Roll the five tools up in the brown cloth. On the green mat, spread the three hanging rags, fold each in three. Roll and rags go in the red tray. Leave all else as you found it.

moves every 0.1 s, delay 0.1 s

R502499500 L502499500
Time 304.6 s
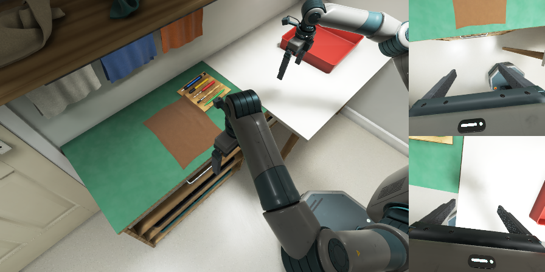C559 R598680453500600500571500570128e680628436 L525669337500600500571500570128e558624262

hold
L502500502501500500500
L504501505503499499500
L506502509505499498500
L508503514507498497500
L510504519509497496500e498504499
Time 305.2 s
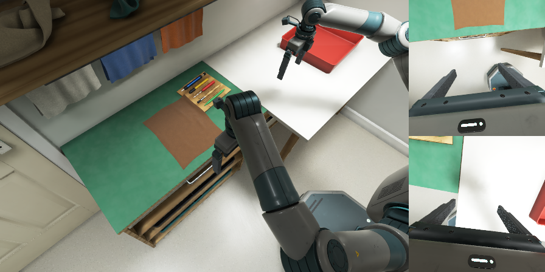C559 R598680453500600500571500570128e680628436 L525670339501600503571497571128e558625261

L513505523511496495500e498504497
L516505526514495493500e497506495
L518503530516494492500e496509493
L520502533517492490500e495511492
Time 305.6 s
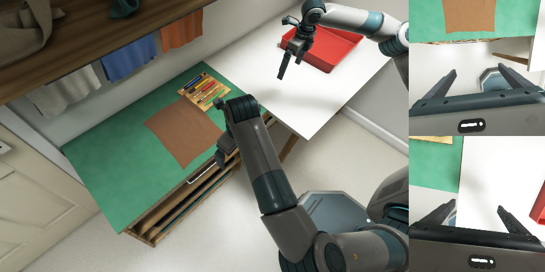C559 R598680453500600500571500570128e680628436 L529672346507599515567484573128e557627260

L523499536519491488500e494512492
L525495538520490486500e495513490
L527490539521488484500e495514489
L528485540522487481500e495515488
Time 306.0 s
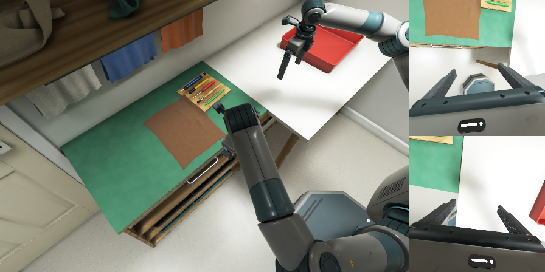C559 R598680453500600500571500570128e680628436 L536673358517592537556461573128e556630256

L527480540523485478500e494516487
L525474539523484475500e494518486
L522468536523482472500e494519486
L519462533523481470500e495520484
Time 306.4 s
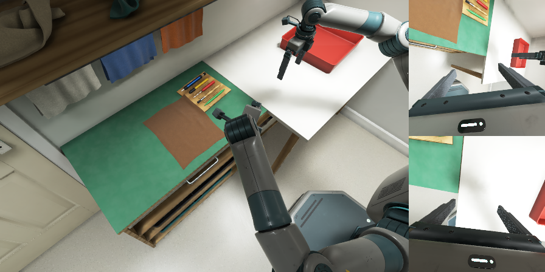C559 R598679453500600500571500570128e680627436 L545667372528573562531432567128e554635252

L514459528522480467500e496520483
L508456524521479464500e497520482
L502454519520478461500e497519483
L495455514519478458500e498519483
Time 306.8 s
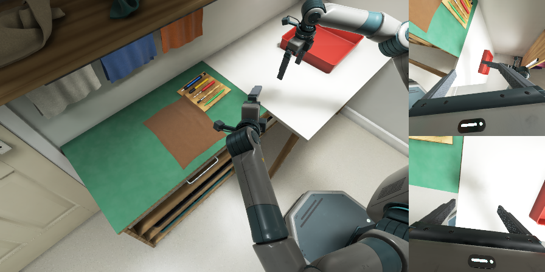C559 R598680453500600500571500570128e680628436 L550654383533542585487413548128e553641246

L488458509517478455500e498519484
L481464504515478452500e499518485
L474471499513478451500e499518485
L469480494512478450500e500517485
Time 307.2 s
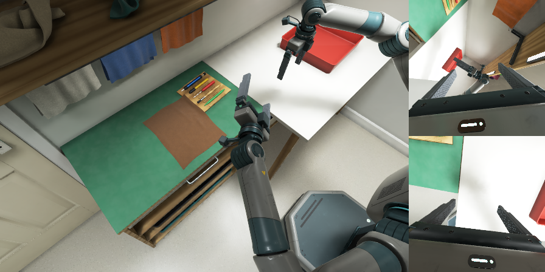C559 R598680453500600500571500570128e680628436 L546640387521509597434428521128e553646239

L466487489511479449500
L465492485510479448500
L467494481510480448500
L470495477510481449500
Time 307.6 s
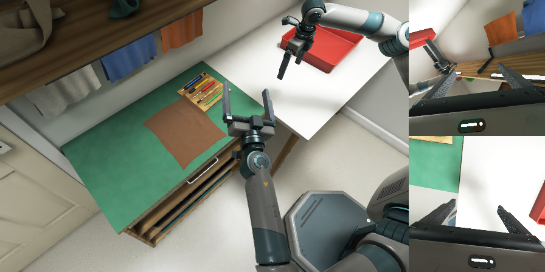C559 R598680453500600500571500570128e680628436 L534634384494490599403479492128e554651234

L474498474511482450500
L478501471511483452500
L483507470511484454500
L488513469510485456500
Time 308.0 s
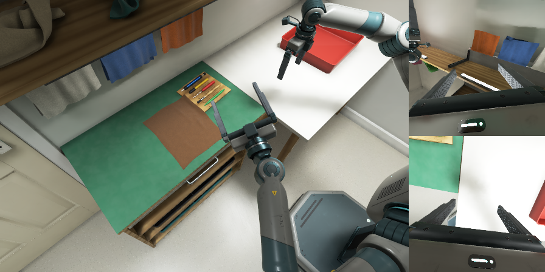C559 R598680453500600500571500570128e680628436 L524634375466490594413540473128e555655229

L492520468508485458500
L496524468507485460500e502510491
L500527468506485463500
L504529469504486466500
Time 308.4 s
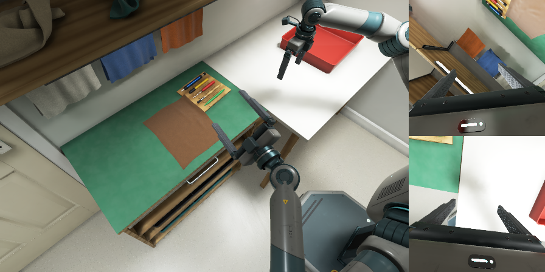C559 R598680453500600500571500570128e680628436 L520640364448503585450580467128e556658224

L506529470503487470500
L509528471502488473500
L510528472502488475500
L511526474501489478500
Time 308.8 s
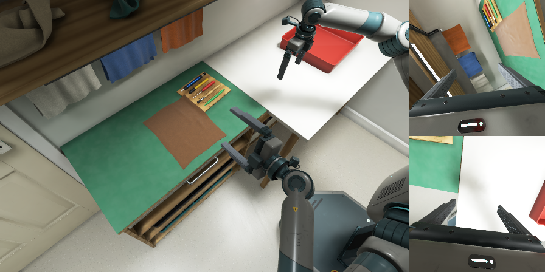C559 R598680453500600500571500570128e680628436 L522650354439520577490594467128e558661221

L511523477500490481500
L511520479500491484500
L510518482499492487500e500504498
L508514485499493490500e499504500
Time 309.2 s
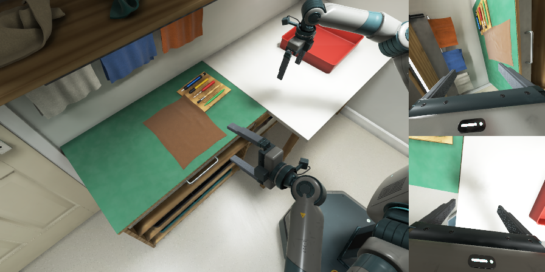C559 R598680453500600500571500570128e680628436 L525659345437534569517594469128e559663219

L507511488499495492500
L505506492500497495500
L504503495500498497500
hold
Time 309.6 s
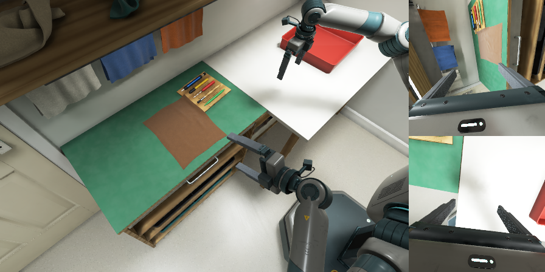C559 R598680453500600500571500570128e680628436 L527663341436542565529591470128e559664218

L502499500
hold
hold
hold
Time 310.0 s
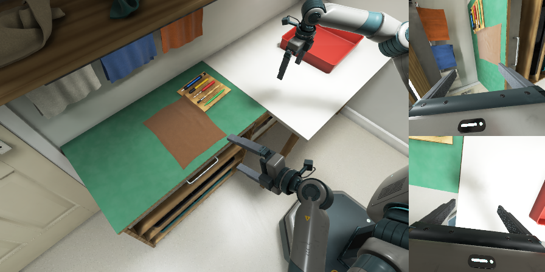C559 R598680453500600500571500570128e680628436 L527664340436542564530591470128e559664218

hold
hold
L503497500
hold
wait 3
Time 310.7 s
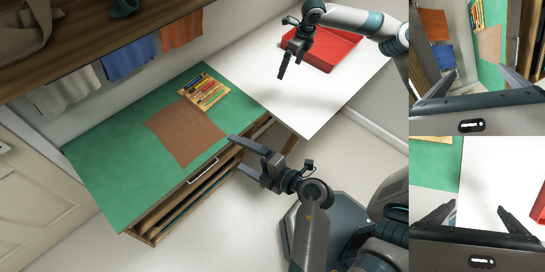C559 R598680453500600500571500570128e680628436 L528663340436542564530591470128e559664218

R502502501500497501496
R504504502500493503489
R506507503500487504500
R508509505500483506493
R509511505500480506500
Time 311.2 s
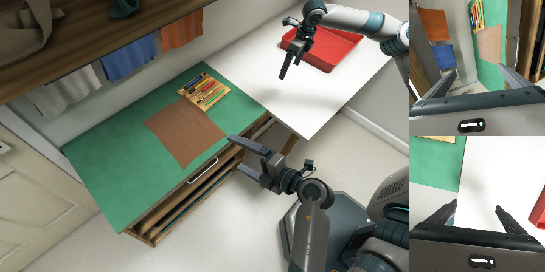C559 R599681453498600500566501575117e683628439 L528663340436542565530591470128e559664218

R509512506500479507492
R509512505499479506500
R509512505499479506493e519511516
R508512505499480506500
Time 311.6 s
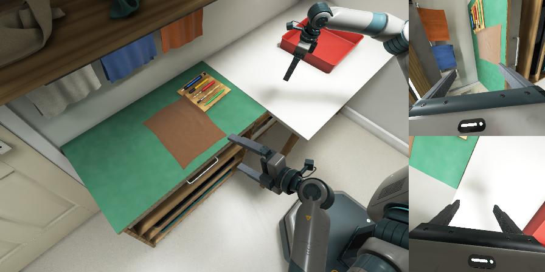C559 R601685455491600499545506589102e691632445 L528663340436542565530591470128e559664218

R509511505500480507492
R509511505500480507500
R509512505500479507493
R509512505500479506500
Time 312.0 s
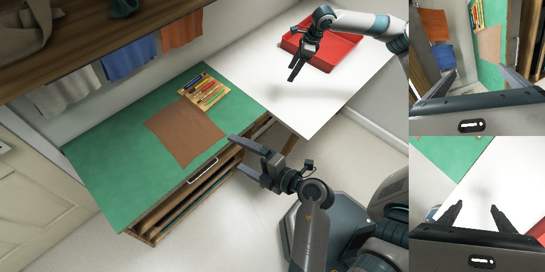C559 R604689457484599495522508597087e698636451 L528663340436542565530591470128e559664218

R509512505500479506493
R509512504499480506500e514516511
R509511504499480506492
R509511505500480507500
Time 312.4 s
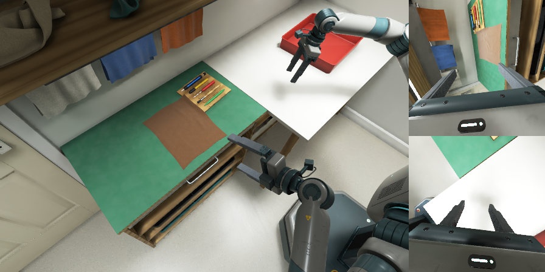C559 R606694459479597490496509600073e704642455 L528664340436542564530591470128e559664218

R509512504500479507493
R510512505500479506500
R510511504499479506492
R510511504499480506500
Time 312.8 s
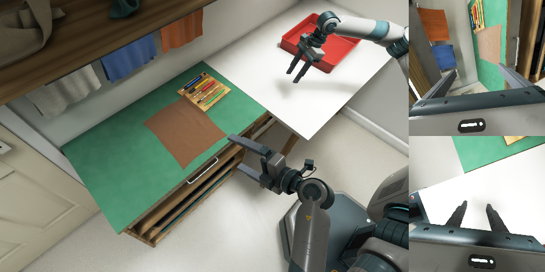C559 R609698460474595484471508595058e710648459 L528663340436542564530591470128e559664218

R510512504500480507493
R510512505500480507500e509517507
R510512504500479506493e507515505
R510511504500479506500
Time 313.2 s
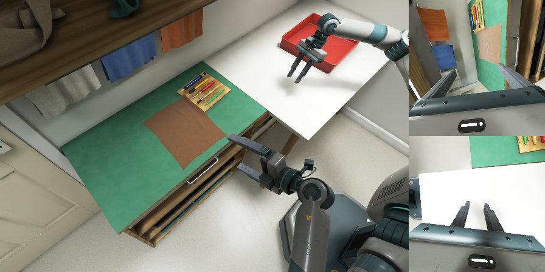C559 R612703462472593477448505585043e714654462 L528663340436542564530591470128e559664218

R510511504500480506496
R508509503500483506500
R507507503500487504500
R505504502500492503500
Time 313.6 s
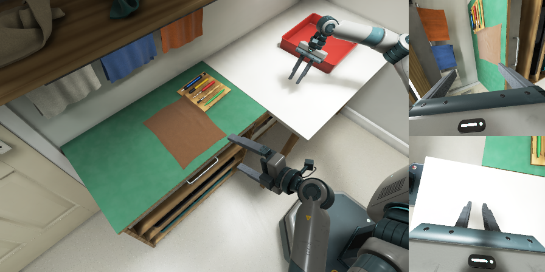C559 R615707463472591470429501571032e716659464 L528663340436542564530591470128e559664218

hold
R502500500
hold
hold
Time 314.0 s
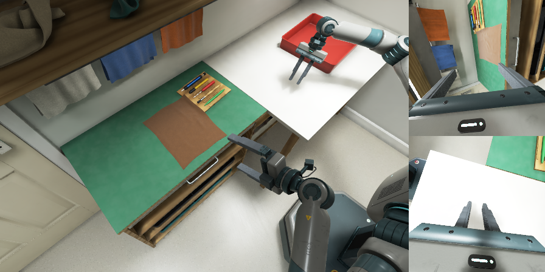C559 R616708464472590468424499565032e716661464 L528663340436542564530591470128e559664218

hold
hold
R501498499
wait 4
B501502500
